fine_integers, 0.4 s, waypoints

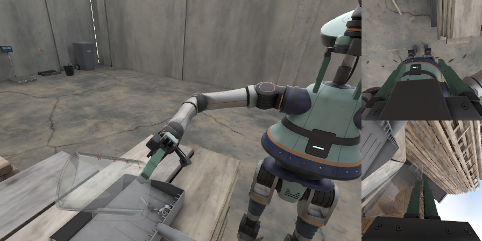R 683 -398 1239, 97 25 7, -20 54 82, 7. L 280 -52 1388, 0 0 -100, 0 -100 0, 80. Camera 926 -199 1526, -80 -40 -45, -47 88 5
68267,-39764,123887,5445,14784,9631,691,27976,-5202,138837,31410,-3,-7,8000

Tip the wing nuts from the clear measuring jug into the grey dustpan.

66885,-39513,123652,3855,14519,9934,0,27967,-5205,138843,31412,-3,-2,8000
